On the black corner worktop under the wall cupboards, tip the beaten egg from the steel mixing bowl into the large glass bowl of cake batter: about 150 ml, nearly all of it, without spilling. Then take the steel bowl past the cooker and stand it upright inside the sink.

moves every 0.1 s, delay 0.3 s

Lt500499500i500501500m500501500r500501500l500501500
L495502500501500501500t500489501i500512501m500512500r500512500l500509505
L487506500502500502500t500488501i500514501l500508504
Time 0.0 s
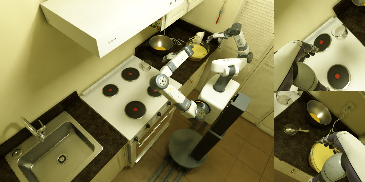C553 R670749564500600500425500566096t515488623i521606624m504606625r487607622l472604602e738765542 L573754509500600500575500434096t515512623i521394624m504394625r487393622l472396602e538716429

L477510500503500503500t500486501i500513500m500512500r500512500
L470513500504500504500t500487500i500512500m500512500r500512500l501511503
L462517500505499506500t500488500i500512500m500512500r500512500l500512502
L456520500506499507500t500495500i500505500m500511500r500511500l500505501
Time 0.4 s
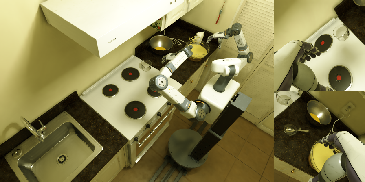C553 R670749564500600500425500566096t515488623i521606624m504606625r487607622l472604602e738765542 L569755509498600502575502434080t515501624i521407625m504405625r488404622l472404607e537717428

L451522500506500507500t500496500i500504500m500505500r500505500l500501499
L450523499507500508500t500501500i500501500m500500499r500503500l500502499e483520474
L448524499507500508500t500489499i500507499m500502499e485520474
L449523500507499508500t500497500i500501500m500502500
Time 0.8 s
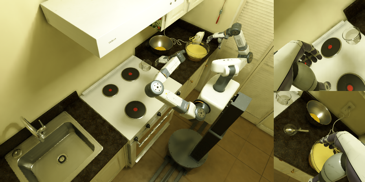C553 R670749564500600500425500566096t515488623i521606624m504606625r487607622l472604602e738765542 L553762510490599509575513435056t515490624i521418625m504419625r488418622l473416610e530723421

L448523500507499508500t500488499i500506500m500505500
L449523500507499508500t500502500i500498500m500500501
L449523500507500508500i500498500
L449523500507500508500e492524480
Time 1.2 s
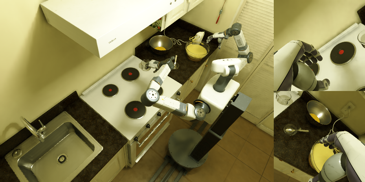C553 R670749564500600500425500566096t515488623i521606624m504606625r487607622l472604602e739765542 L532771510479596518573527437047t515484624i521422625m504421625r488420622l473418609e524732411

L452521500507499508500e494520483
L456520500507499507500e495519485
L462518500506500506500e496519488
L466516500505500506500e497517491
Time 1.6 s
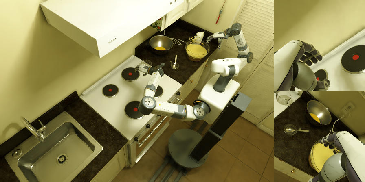C553 R670749564500600500425500566096t515488623i521606624m504606625r487607622l472604602e739765542 L511781510469591526569541440049t515485624i521421625m504420626r488420622l473418609e520742403

L471513500504499505500e498513495
L475511500504499504500e498512495
L481509500503500503500e499508498
L485507500502500502500e499508497
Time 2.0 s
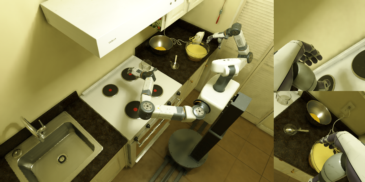C553 R670749564500600500425500566096t515488623i521606624m504606625r487607622l472604602e738765542 L495787510461586533565551444049t515485624i521421625m504420626r488420622l473418609e518749398

L491504500501500502500e500504500
hold
hold
hold
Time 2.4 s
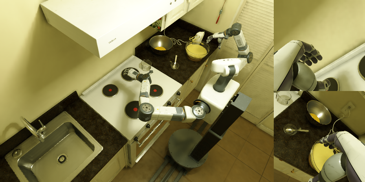C553 R670749564500600500425500566096t515488623i521606624m504606625r487607622l472604602e739765542 L487791510458583536564555446049t515485624i521421625m504420626r488420622l473418609e518753397

hold
B500500499
B500497492
B500491479
B500485464
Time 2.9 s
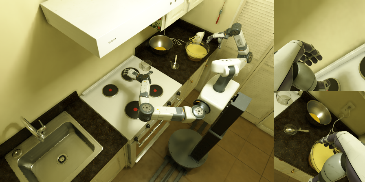C553 R670749564500600500425500566096t515488623i521606624m504606625r487607622l472604602e738765543 L487791510457583536563556446049t515485624i521421625m504420626r488420622l473418609e518753397

L503499503500500500500 B501480451
B502475440
B502471432
B504468425
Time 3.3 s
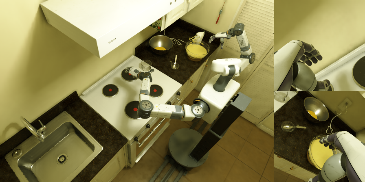C553 R678749564500600500429500570096t515488623i521606624m504606625r487607622l472604602e746765540 L493791520459583538560556443049t515485624i521421625m504420626r488420622l473418609e518753406

L501499499 B507468422
B508468421
B509469424
B510472429
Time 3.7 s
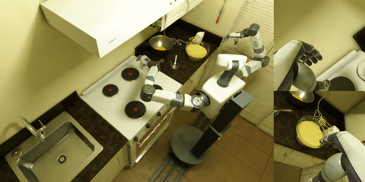C553 R711749566500600500443500582096t515488623i521606624m504606625r487607622l472604602e772766530 L521791558467583545549556433049t515485624i521421625m504420626r488420622l473418609e523753441

B511476437
B510481448
B508486459
B505491473
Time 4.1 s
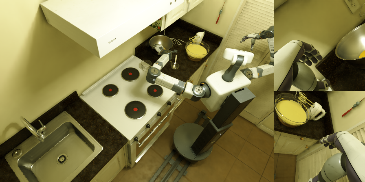C553 R746749563499600500463500593096t515488623i521606624m504606625r487607622l472604602e798766513 L559791597478583551533556424049t515485624i521421625m504420626r488420622l473418609e536753481

B502496488
hold
hold
hold
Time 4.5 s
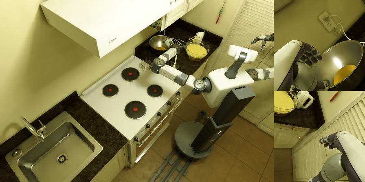C553 R764750559499600500474500597096t515488623i521606624m504606625r487607622l472604602e809766503 L583791615484583553523556420049t515485624i521421625m504420626r488420622l473418609e545753503

hold
hold
hold
hold
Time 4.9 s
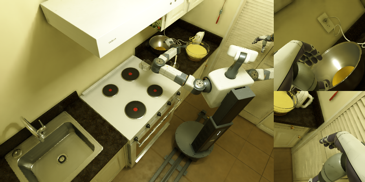C553 R764749558500600500475500597096t515488623i521606624m504606625r487607622l472604602e810765502 L582791615485583554523556420049t515485624i521421625m504420626r488420622l473418609e545753503

hold
hold
hold
L500507503m500501499r500501500
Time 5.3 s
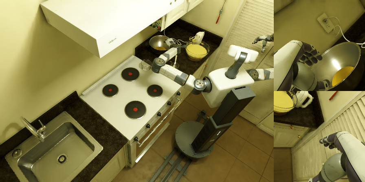C553 R765749558500600500475500597096t515488623i521606624m504606625r487607622l472604602e810765502 L583791615485583554523556420049t515485624i521421625m504420626r488420622l473418609e546753504

L499516506t500499500r500502500l500502500
L497525509t500494500i500503500m500502500
L497529511500501500500t500496500i500505500m500504500r500504500l500504500
L497531510t500491499m500502500r500504500e505514509
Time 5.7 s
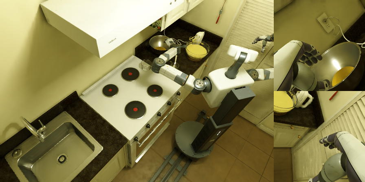C553 R765749558500600500475500597096t515488623i521606624m504606625r487607622l472604602e810765502 L583792615485583554523556420049t515485624i521421625m504421625r488420622l473418609e546754504

L498530508t501479496i500511499m500506499r500506500l500505500
L498528506t500498500i500502500m500501500r500504500
L497526506t500495499i500504499m500503500r500505500l500505500
L497522506
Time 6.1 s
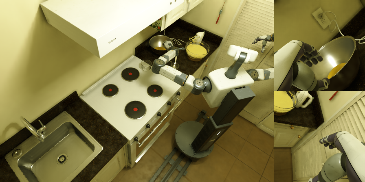C553 R764749558500600500475500597096t515488623i521606624m504606625r487607622l472604602e810765502 L582803619485583554522556420040t515480624i521425625m504424625r488424622l473422609e547760507

L498522505t500494499i500506499m500505499r500505500l500505500
L497522504t500500501i500504500m500504500l500504500e504510505
L498518504t500500501i500503500m500503500r500501500l500501500e504507505
L498513504t500499500i500503500m500503500r500503500l500503500
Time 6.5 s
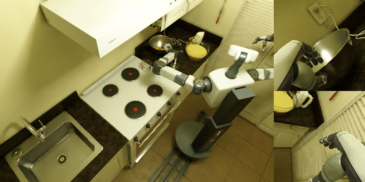C553 R765749558500600500475500597096t515488623i521606624m504606625r487607622l472604602e810765502 L581812622485583554522556420023t516467621i521431624m504427625r488430622l473428609e548765509

L499511503t500497500i500504500m500503500r500503500l500503500
Lt500497500i500504500m500503500r500504500l500504500
Lt498513504i500496501m500500501r500497500l500497500
Lt498518505
